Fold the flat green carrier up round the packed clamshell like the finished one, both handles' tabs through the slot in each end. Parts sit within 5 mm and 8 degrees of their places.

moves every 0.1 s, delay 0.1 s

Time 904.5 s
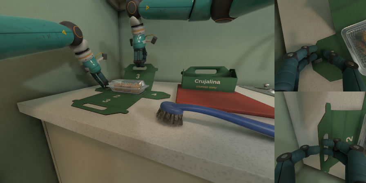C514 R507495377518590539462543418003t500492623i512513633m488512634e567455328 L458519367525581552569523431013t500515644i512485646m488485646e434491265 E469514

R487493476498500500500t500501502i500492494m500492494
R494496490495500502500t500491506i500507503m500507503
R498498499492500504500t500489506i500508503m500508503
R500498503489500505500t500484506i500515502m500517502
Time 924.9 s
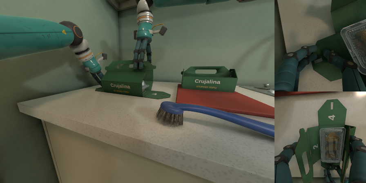C514 R508497352502600505459505409117t500440646i512574647m488574647e577444323 L458518367525581553569523431013t500515645i512485646m488485646e434491265 E469514

R492500484497500501500t500530501i500472505m500473506
R494501488497500501500m500479504
R496501493t500516497i500484500m500485500
Ri500489499m500490499
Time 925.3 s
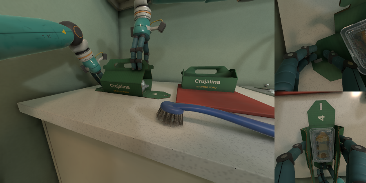C514 R505496344500600501458501409067t500464648i512548652m488549653e577444323 L458518367525581553569523431013t500515645i512485646m488485646e434491265 E469514

Rt500507497i500490497m500492497
Rt500509496i500490496m500491496
Rt500529487i500471489m500471489
R500502502t500534486i500466488m500466488
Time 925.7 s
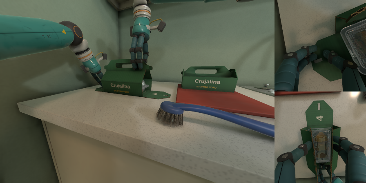C514 R505496343500600500458500409045t500474645i512535649m488536650e576444323 L458518367525581553569523431013t500515645i512485646m488485646e434491265 E469514

Rt500525490i500474491
R500502501t500512497i500484496m500485495
R499502501t500510498i500485496m500485495
Rt500511497i500485495m500485494
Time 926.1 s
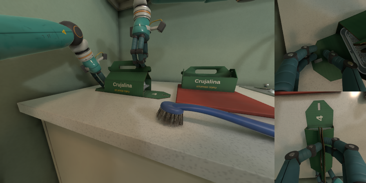C514 R505497343500600500458500409000t500497638i512513643m488513643e576444323 L458518367525581553569523431013t500515645i512485646m488485646e434491265 E469514

R500502502t500512495i500485494m500484493
R500503502t500510496i500486495m500485494
Rt500506499i500489497m500487495
R500504501t500503501i500492498m500490496 Lt500513503
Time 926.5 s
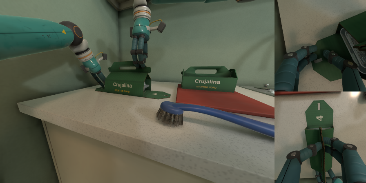C514 R505497343500600500458500409000t500497640i512512644m488512644e576444323 L458518367525581553569523431013t500515645i512485646m488485646e434491265 E469514

Rt500499502i500495499m500493497
R500504502t500498501i500498499m500495497
R500504502t500497501i500501500m500498499 Lt500513504
R499504501t500497501i500502500m500501500
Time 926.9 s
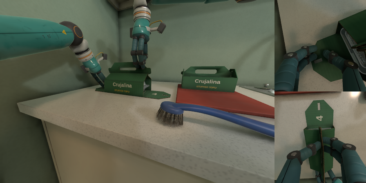C514 R505497343500600500459500409001t500494643i512512645m488512644e577444323 L458519367525581553569523431013t500515644i512485646m488485646e434491265 E469514

R499504501t500497501i500503501m500502501
R500505501m500502501
Lt500513505
Rt500501500m500499500
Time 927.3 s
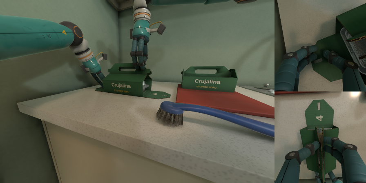C514 R505498343500600500459500409008t500490644i512515646m488514645e577444323 L458519367525581553569523431013t500515644i512485646m488485646e434491265 E469514

Rt500502500i500499500m500498499
Rm500497499
Rt500503499i500498500
Rt500510496i500494498m500492497
R500503502499500500500t500519490i500487495m500485493
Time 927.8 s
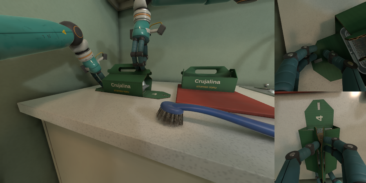C514 R505499343500600500459500409008t500490645i512515646m488515645e577445323 L458518367525581553569523431013t500515645i512485646m488485646e434491265 E469514

Rt500524486i500481492m500480490
R500504502498500501500m500480490
R500505502497500501500t500519489i500484494m500480491
R500507503496500501500t500518490
